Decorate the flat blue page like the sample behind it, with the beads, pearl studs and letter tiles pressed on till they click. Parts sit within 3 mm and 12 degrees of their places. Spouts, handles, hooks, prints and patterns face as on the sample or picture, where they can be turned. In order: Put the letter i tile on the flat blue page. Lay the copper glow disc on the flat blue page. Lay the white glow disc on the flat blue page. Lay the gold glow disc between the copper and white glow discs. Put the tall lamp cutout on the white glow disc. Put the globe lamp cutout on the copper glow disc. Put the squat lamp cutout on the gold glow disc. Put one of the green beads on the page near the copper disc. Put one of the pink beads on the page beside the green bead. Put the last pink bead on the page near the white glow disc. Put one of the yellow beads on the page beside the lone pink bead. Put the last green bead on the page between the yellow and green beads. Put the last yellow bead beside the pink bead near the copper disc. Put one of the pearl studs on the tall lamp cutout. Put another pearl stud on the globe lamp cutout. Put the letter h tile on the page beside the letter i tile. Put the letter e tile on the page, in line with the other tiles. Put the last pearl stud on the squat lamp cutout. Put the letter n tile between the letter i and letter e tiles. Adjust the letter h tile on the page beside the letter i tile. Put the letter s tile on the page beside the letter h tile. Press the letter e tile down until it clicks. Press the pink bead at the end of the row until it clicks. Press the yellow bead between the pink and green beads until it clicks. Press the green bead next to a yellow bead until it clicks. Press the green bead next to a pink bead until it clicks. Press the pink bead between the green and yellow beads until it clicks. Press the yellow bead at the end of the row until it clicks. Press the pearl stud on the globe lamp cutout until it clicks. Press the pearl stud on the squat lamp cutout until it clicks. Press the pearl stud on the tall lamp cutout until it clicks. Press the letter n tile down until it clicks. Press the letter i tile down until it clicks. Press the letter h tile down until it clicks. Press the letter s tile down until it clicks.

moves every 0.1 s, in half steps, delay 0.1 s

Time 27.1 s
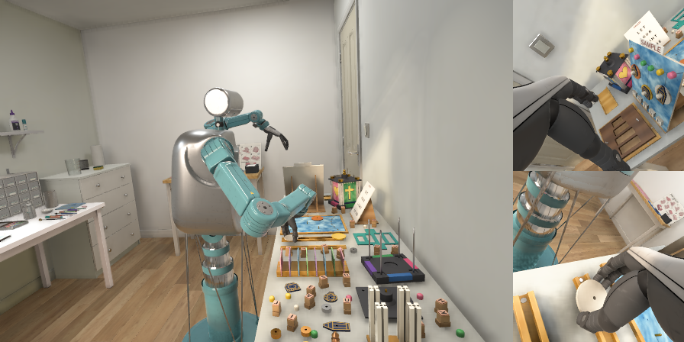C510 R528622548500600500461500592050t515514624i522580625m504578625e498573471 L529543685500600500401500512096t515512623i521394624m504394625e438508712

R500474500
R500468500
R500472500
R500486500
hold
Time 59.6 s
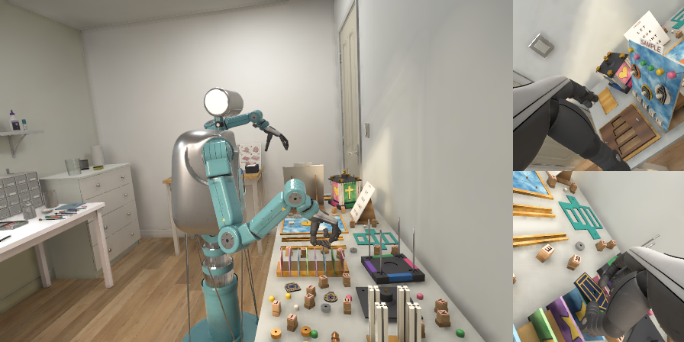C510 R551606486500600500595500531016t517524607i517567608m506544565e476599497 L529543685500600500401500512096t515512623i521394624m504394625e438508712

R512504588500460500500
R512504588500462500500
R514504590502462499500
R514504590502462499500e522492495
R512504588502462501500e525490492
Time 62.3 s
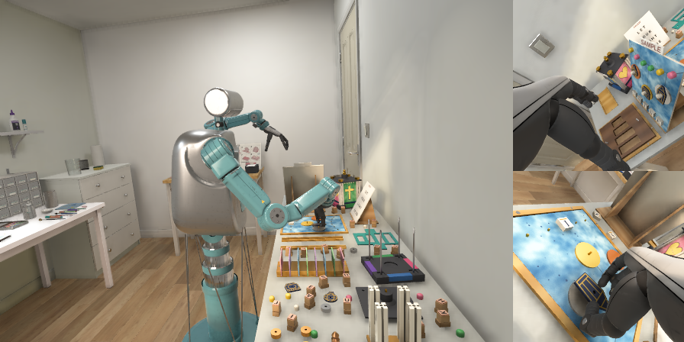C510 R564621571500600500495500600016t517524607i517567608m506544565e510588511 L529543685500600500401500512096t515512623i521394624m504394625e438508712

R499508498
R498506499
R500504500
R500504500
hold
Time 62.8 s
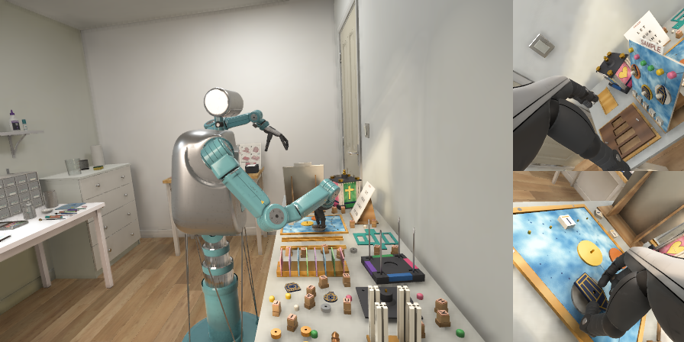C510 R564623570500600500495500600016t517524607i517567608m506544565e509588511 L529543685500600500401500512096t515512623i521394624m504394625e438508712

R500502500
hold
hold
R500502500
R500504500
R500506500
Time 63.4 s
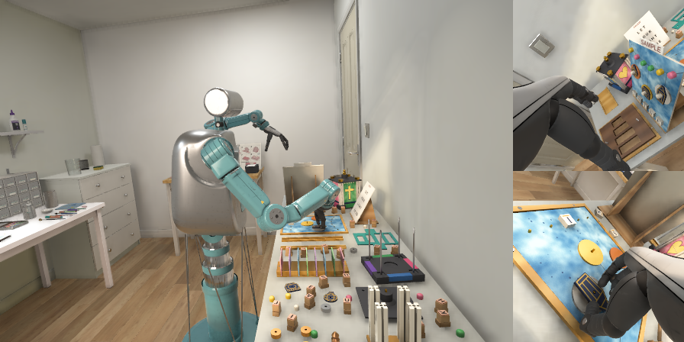C510 R564624570500600500495500600016t517524607i517567608m506544565e509588511 L529543685500600500401500512096t515512623i521394624m504394625e438508712

R500506500
hold
hold
hold
Rt499501499i500498499
R500502500t500500499i500499500
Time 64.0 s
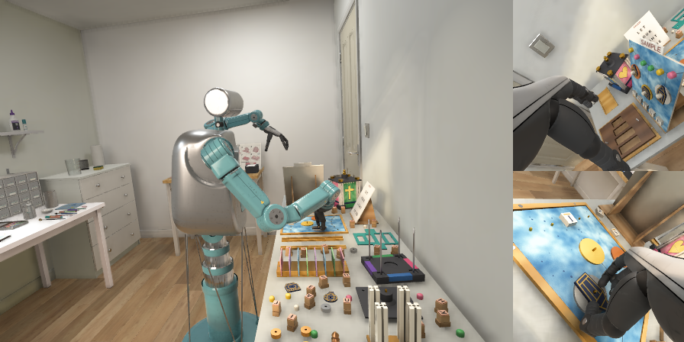C510 R564625570500600500495500600016t517524607i517567608m506544565e509589511 L529543685500600500401500512096t515512623i521394624m504394625e438508712

R500500500t500499500i500501500
R500498500t500498500i500502500
R500490500t500497500i500503500
R500482500t499494500i499507500m500499504
R500470500t499496500m500500506
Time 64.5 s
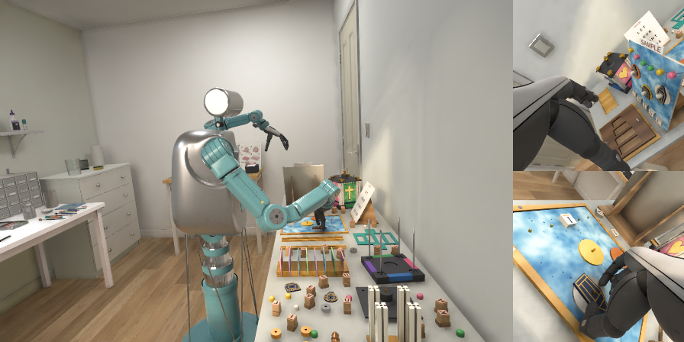C510 R564623570500600500495500600019t517522607i517569608m506544565e509589511 L529543685500600500401500512096t515512623i521394624m504394625e438508712

R500460500m500500506
R500448500i500502499m500500505
R500446500m500500504
R502464501
R500488500
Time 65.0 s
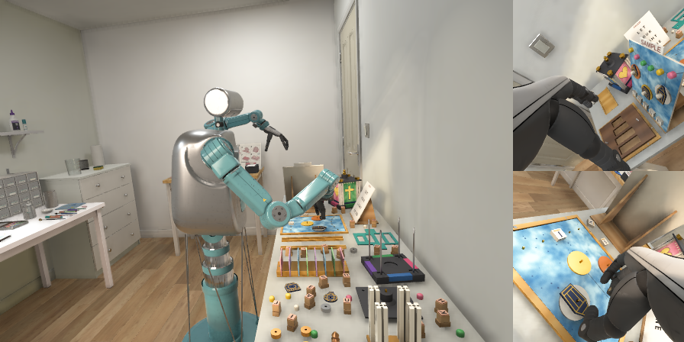C510 R564612570500600500495500600025t516519607i517575607m506544573e512586511 L529543685500600500401500512096t515512623i521394624m504394625e438508712

R500498500
hold
B500499501
B502492505
B506478513
R501500496500500500500 B510463522
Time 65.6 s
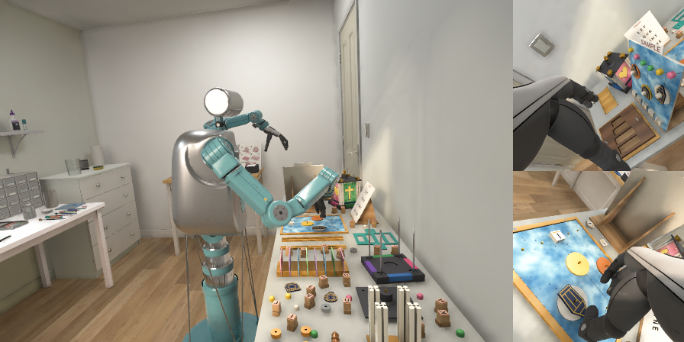C510 R565611570500600500494500600025t516519607i517575607m506544574e514586510 L529544685500600500401500511096t515512623i521394624m504394625e437508711

B513453528
B514448530
B514449530
B513456527
B510467521
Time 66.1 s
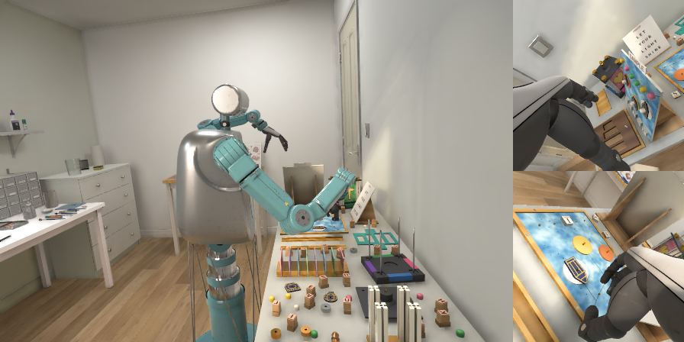C510 R575611557500600500483500599025t516519607i517575607m506544574e529586493 L527543667500600500400500500096t515512623i521394624m504394625e433508685

B505481512
hold
hold
hold
hold
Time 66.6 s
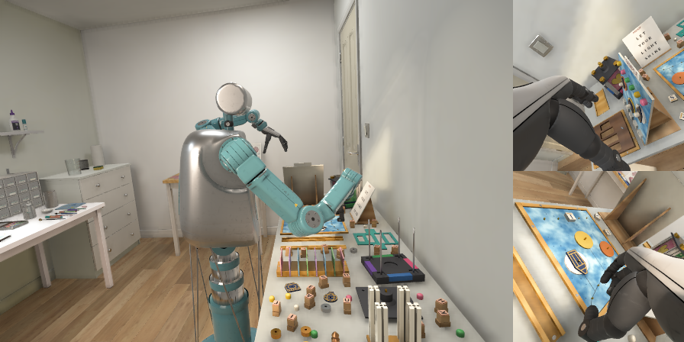C510 R578611554500600500480500598025t516519607i517575607m506544574e536586487 L526543663500600500400500497096t515512623i521394624m504394625e432508675

hold
R500500500
hold
hold
R496482484500498500500t500499499i499502500
R489466464499496502500t500498499
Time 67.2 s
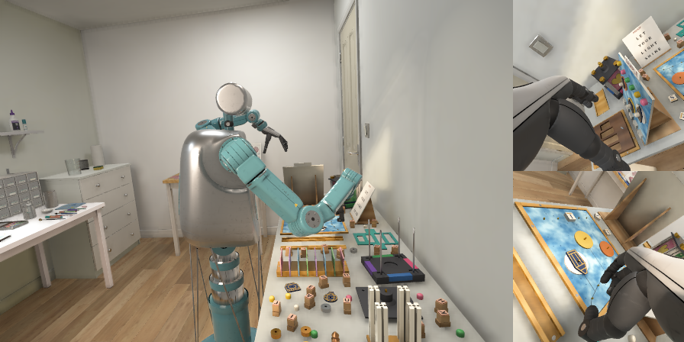C510 R578611554500600500480500598025t516519607i517575607m506544574e536586487 L526543663500600500400500497096t515512623i521394624m504394625e432508675

R482470433499492502500t500498500
R476484411499488504500i500501500
R472492400498486506500e487490414
R471494397498486506500e489476400
R471498397498486506500e483472398
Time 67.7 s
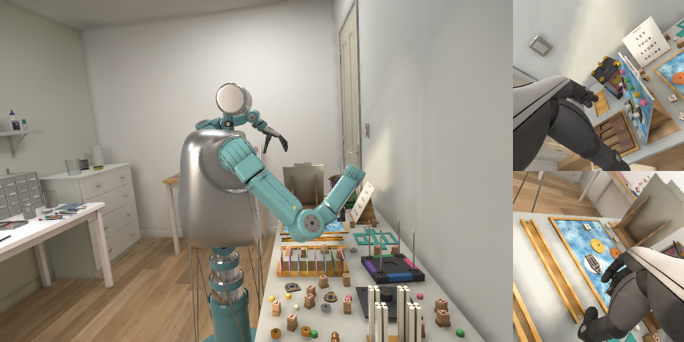C510 R573605536498600500472500596028t516517607i516577607m506544574e534585473 L526543663500600500400500497096t515512623i521394624m504394625e432508675

R471500397498486506500e478466403
R471502397497486505500e474462409
R473500398497486505500e469464422
R473502398498486506500e464466431
R471502397498486506500e463452426
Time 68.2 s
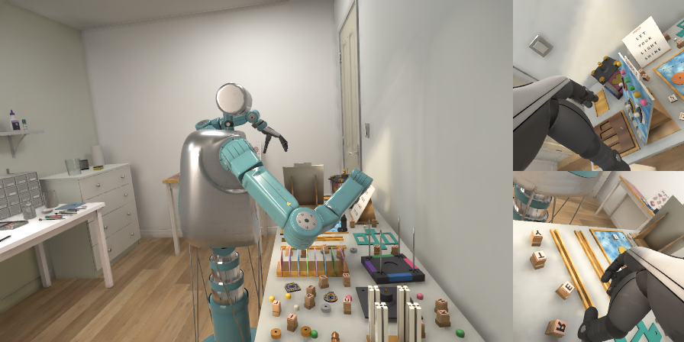C510 R564605509494600497460500592029t516517607i516577607m506544574e527576448 L526543663500600500400500497096t515512623i521394624m504394625e432508675

R471504397497486505500e465448429
R472504400497486505500e462452439
R472506400497486505500
R470506399497486503500
R470508399497486503500
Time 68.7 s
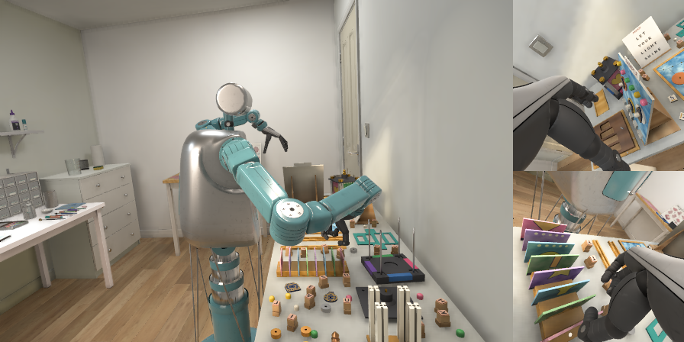C510 R556606482490599495449499586029t516517607i516577607m506544574e516564431 L526543663500600500400500497096t515512623i521394624m504394625e432508675

R470510399497486505500
R472514400495486505500
R472518402495486503500
R476522411497486503500
R480526427497488503500
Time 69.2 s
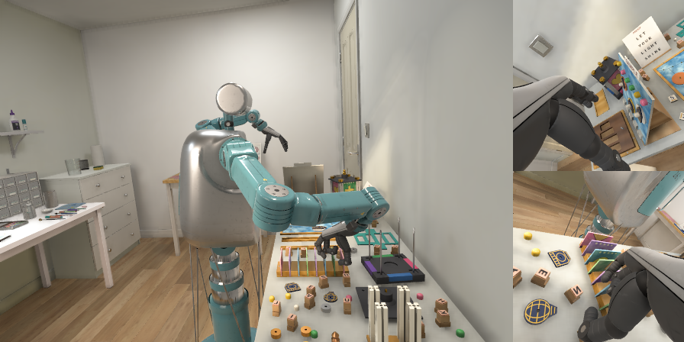C510 R548609455488599491439500579029t516517607i516577607m506544574e507550422 L526543663500600500400500497096t515512623i521394624m504394625e432508675

R485530453
R492530475498496501500
R498520493
R501508498
hold
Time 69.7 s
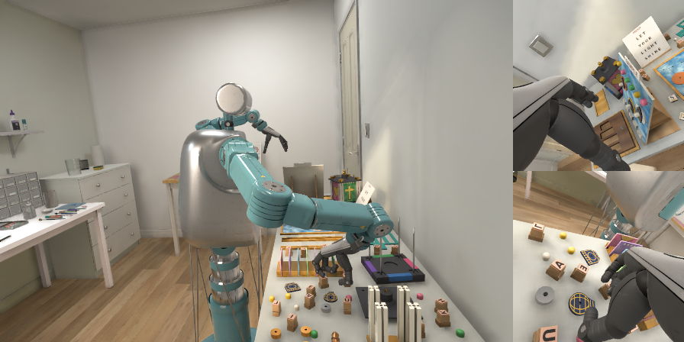C510 R545616444487599489434499575029t516517607i516577607m506544574e505549421 L526543663500600500400500497096t515512623i521394624m504394625e432508675

hold
R498518499498504499500
R496536499498508499500
R494546498500510500500
R495542497500510500500
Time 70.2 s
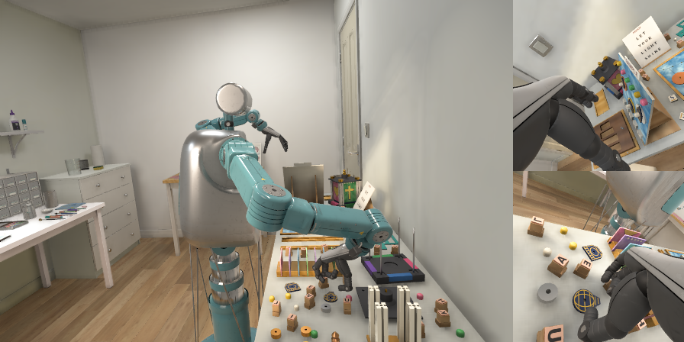C510 R544621444486598488437500577029t516517607i516577607m506544574e505551421 L526543663500600500400500497096t515512623i521394624m504394625e432508675

R494534498
R496524499
R498516499
R499510498
hold
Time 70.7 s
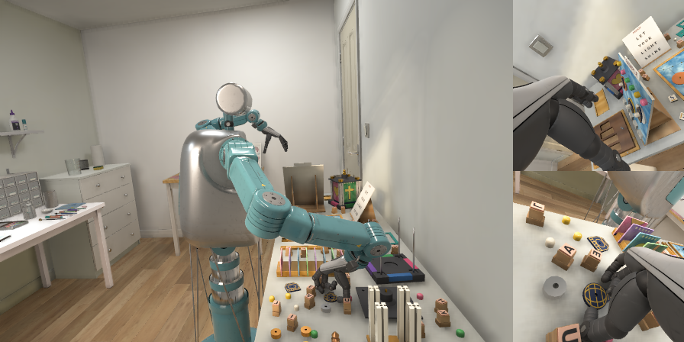C510 R543628443486598489439500580029t516517607i516577607m506544574e504555423 L526543663500600500400500497096t515512623i521394624m504394625e432508675

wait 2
R500502500t501505500i500495501
R500500500
Rt501505500i501495500
Ri501495500
Rt500502500i501495500
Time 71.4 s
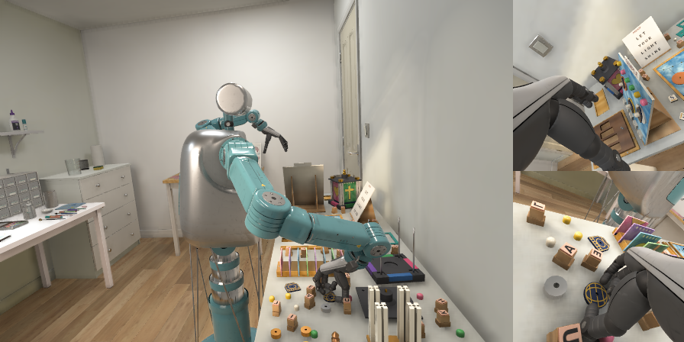C510 R543628443486598489439500580021t517522607i517572608m506544574e504555423 L526543663500600500400500497096t515512623i521394624m504394625e432508675

Ri500498500
Rt500499499i500499499
Rt500501499i500497498m500500497
hold
Rt500503499i500496499m500500497
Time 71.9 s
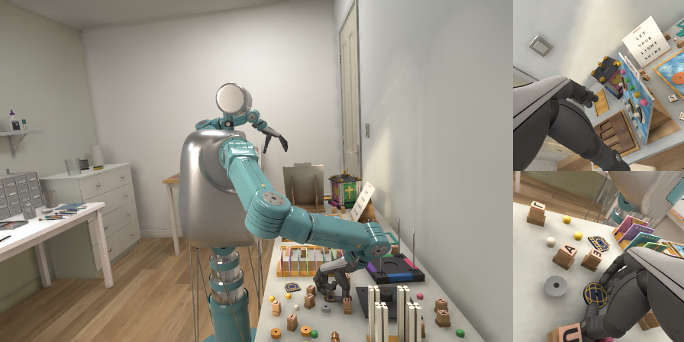C510 R543628443486598489439500580020t517521606i517570607m506544572e504555423 L526543663500600500400500497096t515512623i521394624m504394625e432508675

Rm500500497
R500500500t500503499m500500497
R500494500t500501499i501497499m500500497
R500488500m500500497
R500484500m500500499
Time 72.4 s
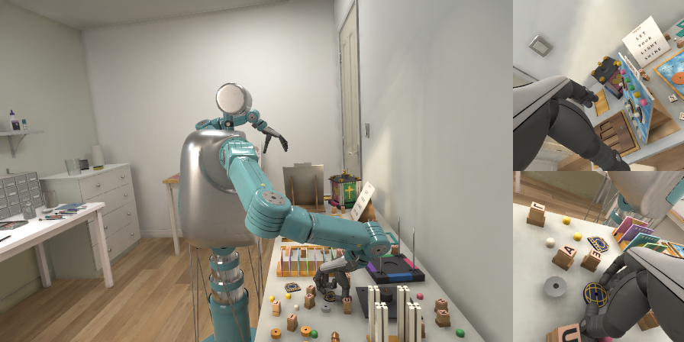C510 R543627443486598489439500579020t517522606i517570608m506544568e504555423 L526543663500600500400500497096t515512623i521394624m504394625e432508675

R500482500i500497499
R500476500m500500501
R500472500
R500480500
hold
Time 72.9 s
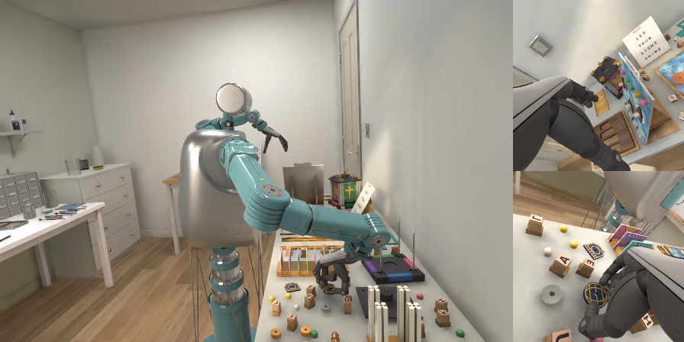C510 R543621443486598489439501580020t517522606i517570608m506544568e504550421 L526543663500600500400500497096t515512623i521394624m504394625e432508675

hold
hold
R499472502
R500442508
R504428534
R508434564
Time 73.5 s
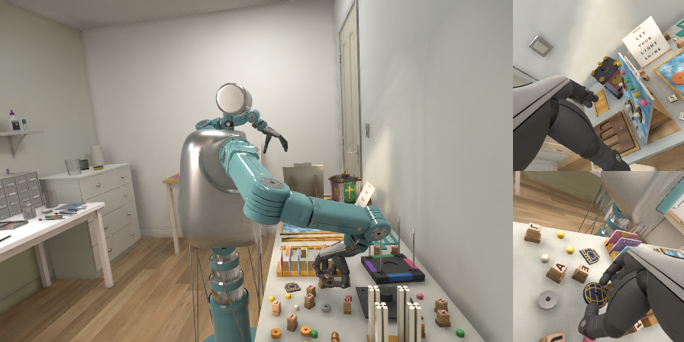C510 R544615444486598489439501580020t517522606i517570608m506544568e504544419 L526543663500600500400500497096t515512623i521394624m504394625e432508675

R511456584
R515476595
R515492601502506501500
R516500605500510500500t499501500
R515506603500520500500
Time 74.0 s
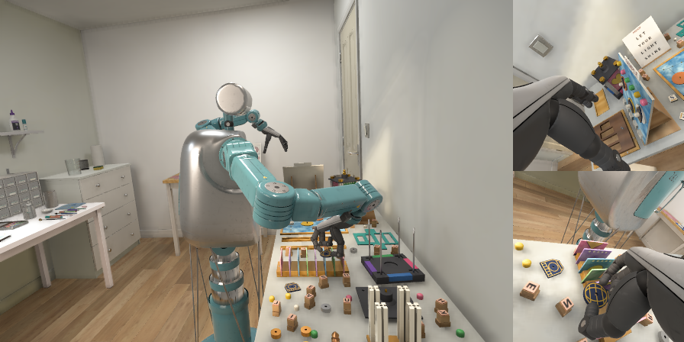C510 R547604465486598489440501580020t517522606i517570608m506544568e509551423 L526543663500600500400500497096t515512623i521394624m504394625e432508675

R516508599502532499500
R515510595502538499500
R515510595502538501500
R514508597500538500500t500502499i501496499
R514508597500540500500t500503499m500500499
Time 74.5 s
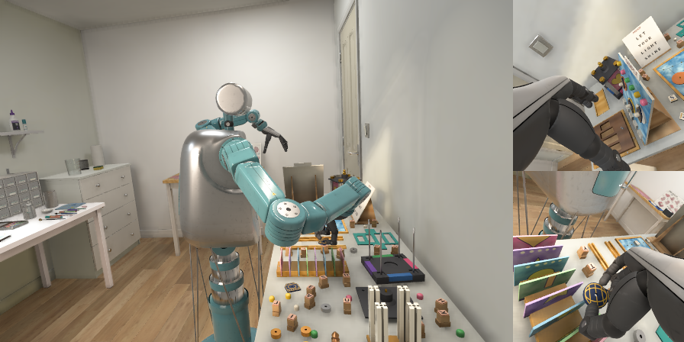C510 R551607492484598493464501593020t517522607i517570608m506544568e515566432 L526543663500600500400500497096t515512623i521394624m504394625e432508675

R513508594502540499500i501495499
R513510594502538499500m500500498
R515508595500538500500
R514508597500538500500m500501498
R514508597501538498500
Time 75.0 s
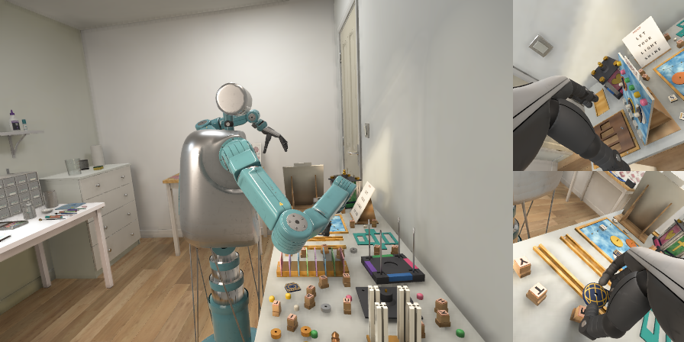C510 R555609517482598498498501600020t517522607i517570608m506544566e520576443 L526543663500600500400500497096t515512623i521394624m504394625e432508675

R513508594502538499500
R513508594502540501500e509542570
R512508596500540500500e507540578
R512510596501538498500e506536582
R513510594501538498500
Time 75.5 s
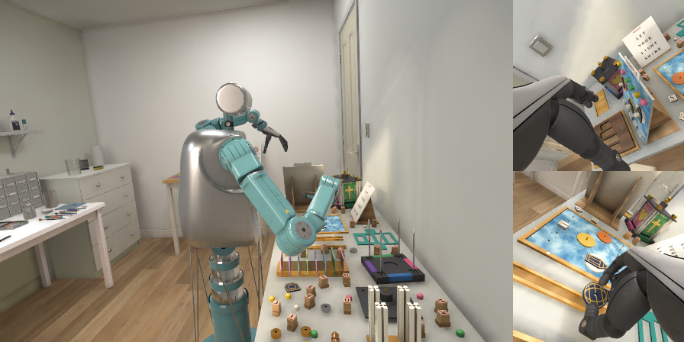C510 R559611543483598505533501594020t517522607i517570608m506545565e524587461 L526543663500600500400500497096t515512623i521394624m504394625e432508675

R513510594500538500500
R514508597500538500500
R513510601501528498500
R514510605501514498500e526492583
R516512607e543472575
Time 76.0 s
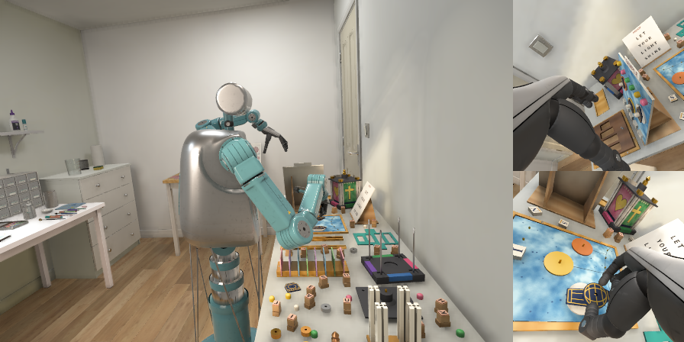C510 R563613569485598510561501579020t517522607i517570608m506545565e526593485 L526543663500600500400500497096t515512623i521394624m504394625e432508675

R516514605e535470581
R515516601
R513518594e512474582
R510524573e516472556
R509528546e519474532
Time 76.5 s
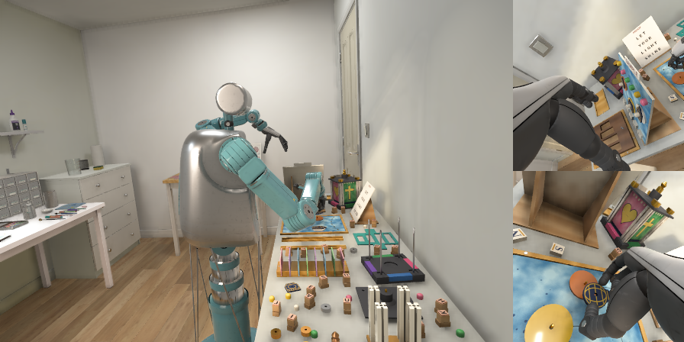C510 R567616597486598510562501578020t517522607i517570608m506545565e533586507 L526543663500600500400500497096t515512623i521394624m504394625e432508675

R505524522e514484510
R502516507e510492501
R502512499e505498495
hold
hold
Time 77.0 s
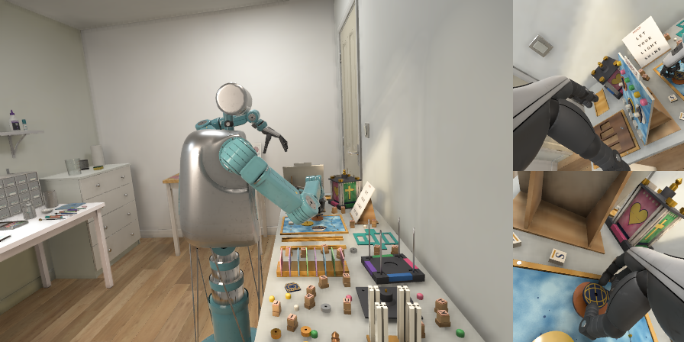C510 R568622603486599510562500578020t517522607i517570608m506545565e537582511 L526543663500600500400500497096t515512623i521394624m504394625e432508675

hold
R500502500
R502504501e509492498
R502504501e514490495
R500504500e511492497
R500506500e505496497
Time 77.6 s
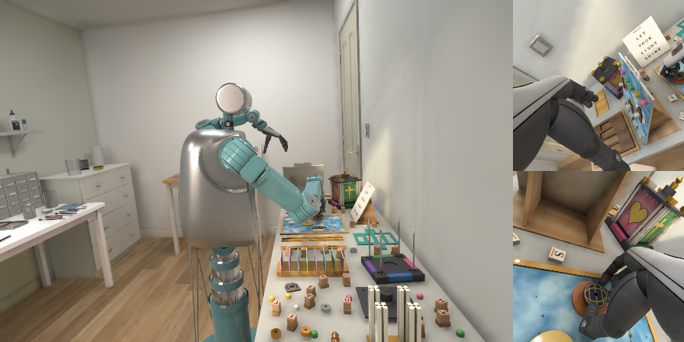C510 R568622603486599510562500578020t517522607i517570608m506545565e538580510 L526543663500600500400500497096t515512623i521394624m504394625e432508675

R500504500
hold
hold
R500498500
R500496500
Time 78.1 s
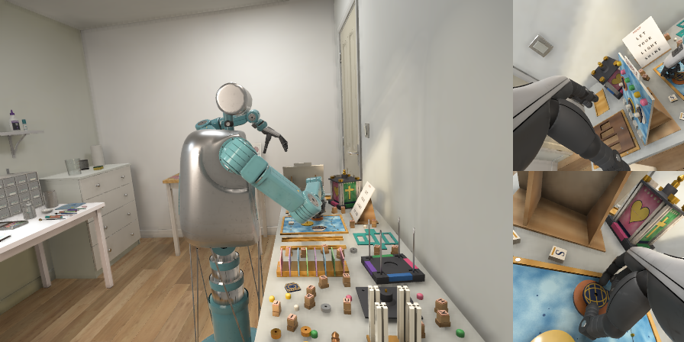C510 R568623603486598510562500578020t517522607i517570608m506545565e539580510 L526543663500600500400500497096t515512623i521394624m504394625e432508675

hold
R502498501
R502502501
R500504500
R498506499
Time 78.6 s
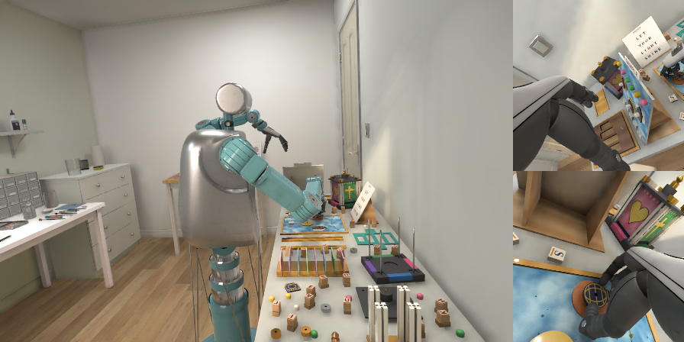C510 R568623603486598511562500578020t517522607i517570608m506545565e539580510 L526543663500600500400500497096t515512623i521394624m504394625e432508675

R500504500
hold
hold
R500502500
R500506500
R500508500
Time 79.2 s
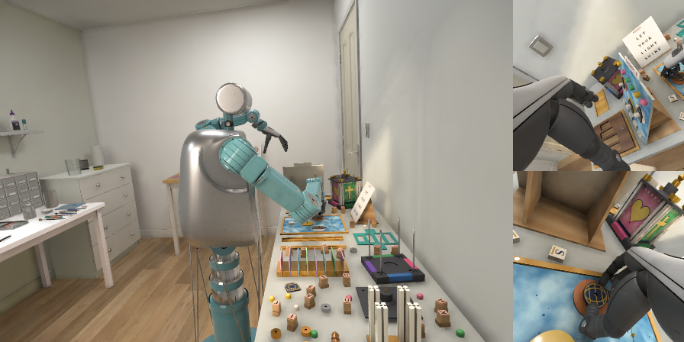C510 R568624603486598511562500578020t517522607i517570608m506545565e538580510 L526543663500600500400500497096t515512623i521394624m504394625e432508675

R500506500
hold
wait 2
R500500500t500502499i500498499
R500502500t501500500i500499500
R500500500t500499500i500501500
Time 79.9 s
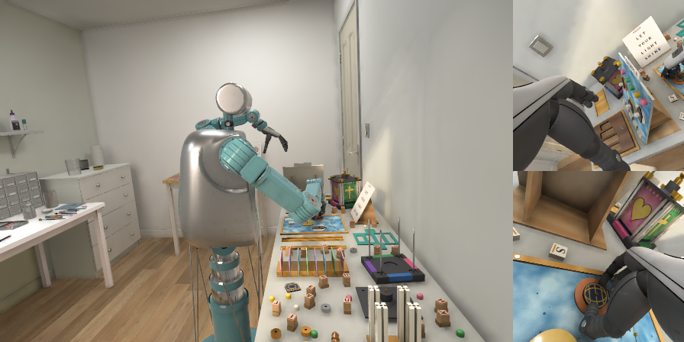C510 R568625603486598510562500578020t517522607i517570608m506545565e538580510 L526543663500600500400500497096t515512623i521394624m504394625e432508675

R500498500t500498500i500502500
R500490500t499497500i500503500
R499482498t499494500i499508499m500499503
R496470484500494500500m500499505
R492462469498486499500m500500506
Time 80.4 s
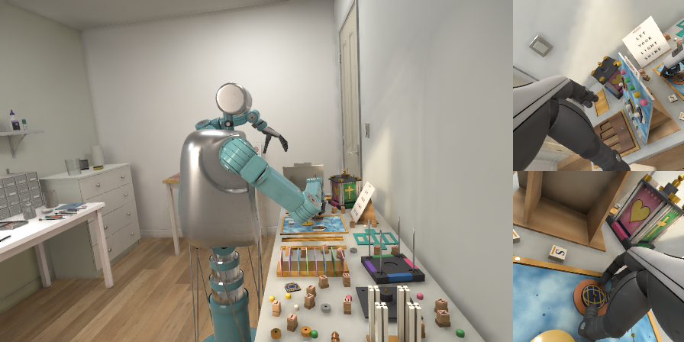C510 R568623603486598511562500578025t517519607i517573608m506545565e538580510 L526543663500600500400500497096t515512623i521394624m504394625e432508675

R483464448498476499500m500500506
R476474432499468498500
R474484423499464498500m500499503
R473488423498462499500
R473490423498462499500
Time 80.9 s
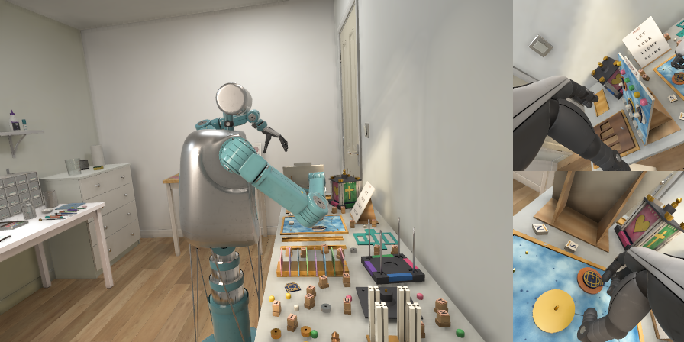C510 R564615589487599507543500590031t516515607i516578607m506544573e542579495 L526543663500600500400500497096t515512623i521394624m504394625e432508675

R473492421498460499500
R473492421498460499500
R473492421501462498500
R473492423501462498500
R473494421498462499500
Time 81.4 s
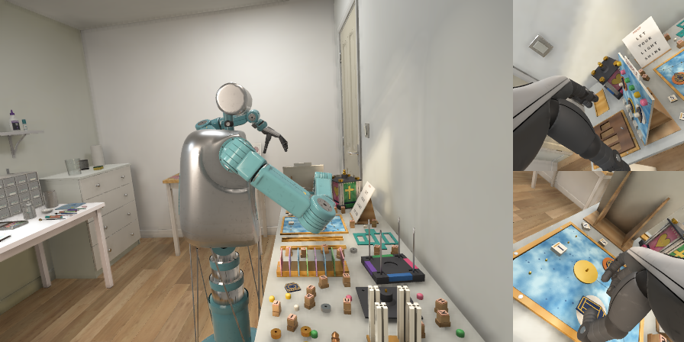C510 R556612568488599501510500600030t516515607i516578607m506543574e543576476 L526543663500600500400500497096t515512623i521394624m504394625e432508675

R473494421498462499500
R473494421500462500500
R473494421501462498500
R473494421501462498500
R473492423501462498500
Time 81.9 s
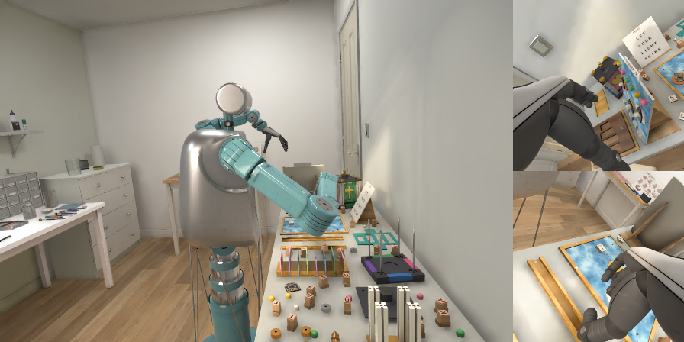C510 R549611547490599497475500597030t516515607i516578607m506543574e540571459 L526543663500600500400500497096t515512623i521394624m504394625e432508675

R473492421500462500500
R473494421500462500500
R473494421501462498500
R473492423501462498500
R473492421501464498500
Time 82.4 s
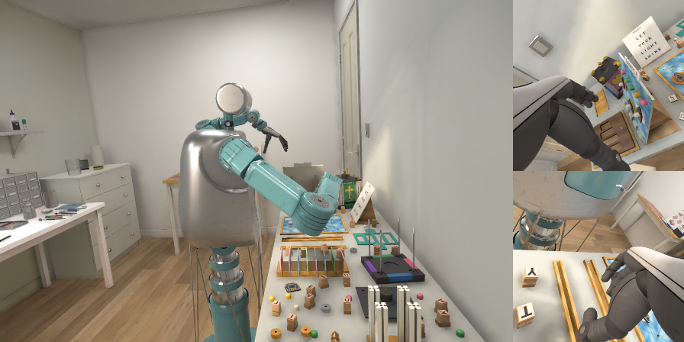C510 R541609526494600496444500583030t516515607i516578607m506543574e534565445 L526543663500600500400500497096t515512623i521394624m504394625e432508675

R473494421500464500500e477462455
R473494421500462500500
R475492421501462498500
R473492421502462499500
R473492421502462501500
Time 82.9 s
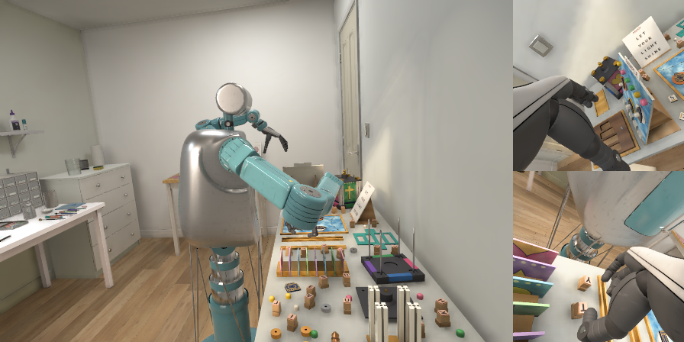C510 R534606505497600495419500559030t516515607i516578607m506543574e527555433 L526543663500600500400500497096t515512623i521394624m504394625e432508675

R473494421500462500500
R473494423500462500500
R473494421502462499500
R473496421502462499500
R473500421502462501500
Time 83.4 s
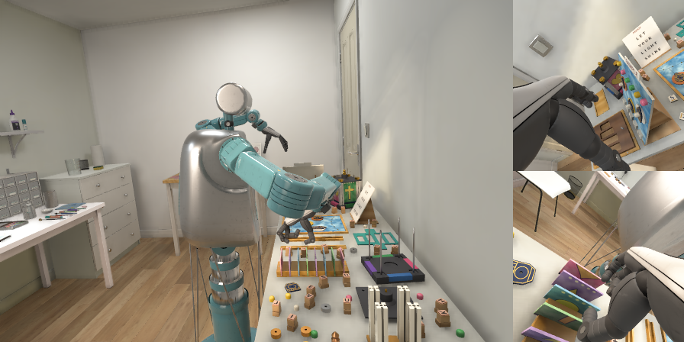C510 R527605484499600497404500528030t516515607i516578607m506543574e517544424 L526543663500600500400500497096t515512623i521394624m504394625e432508675

R475506421502462501500
R474514423502464501500
R476528432502464501500
R483540446502466501500
R492544469500476500500
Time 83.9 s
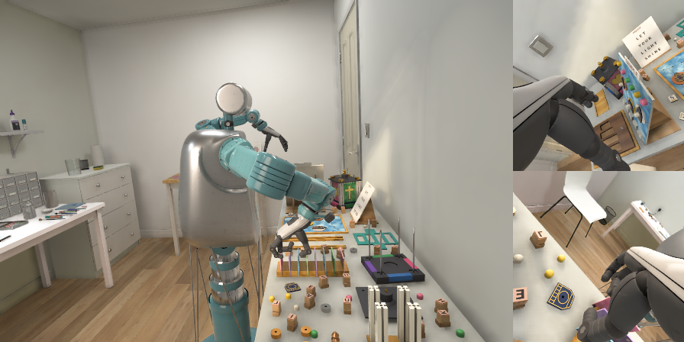C510 R520608464500600500400500494030t516515607i516578607m506543574e507531418 L526543663500600500400500497096t515512623i521394624m504394625e432508675

R495540486500486500500
R499524498
hold
hold
hold
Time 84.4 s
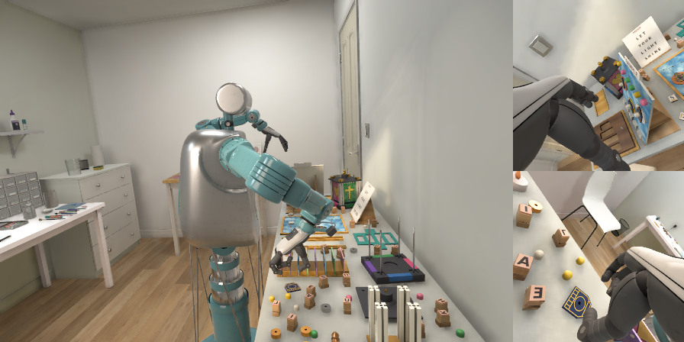C510 R518615460500600500402500482030t516515607i516578607m506543574e507533419 L526543663500600500400500497096t515512623i521394624m504394625e432508675

R500518500
R502538501
R502546499498500499500
R502542499498498499500
R500534500
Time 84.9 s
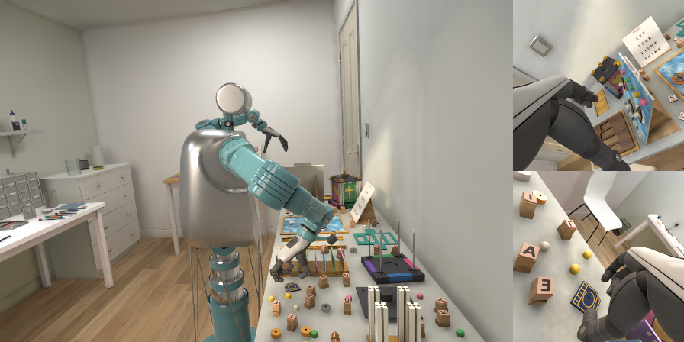C510 R519623460500600499402500482030t516515607i516578607m506543574e509538419 L526543663500600500400500497096t515512623i521394624m504394625e432508675

R500524500
R500516500
R500510500
hold
hold
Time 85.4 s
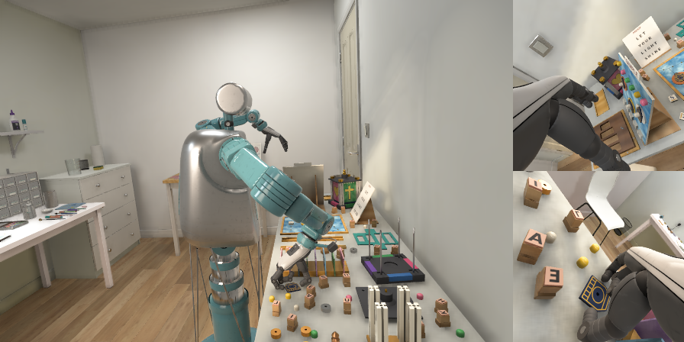C510 R519628460500600499402500481030t516515607i516578607m506543574e510542420 L526543663500600500400500497096t515512623i521394624m504394625e432508675

Rt500505499i500495500
R500500500
hold
Rt501504500i501495500
Ri501495500
Rt500499500i500500501
Rt500501499i500498499m500500499
